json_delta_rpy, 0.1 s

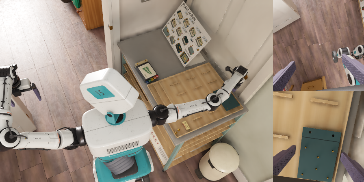R 182 -818 54, 0 0 -100, 13 -99 0, 125. L 324 432 313, 0 0 -100, 0 -100 0, 128. Base. Camera -442 99 1476, 49 -19 -85, -30 -95 4

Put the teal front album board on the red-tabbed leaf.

{"right": {"position": {"x": -0.5, "y": 0.1, "z": -6.7}}}
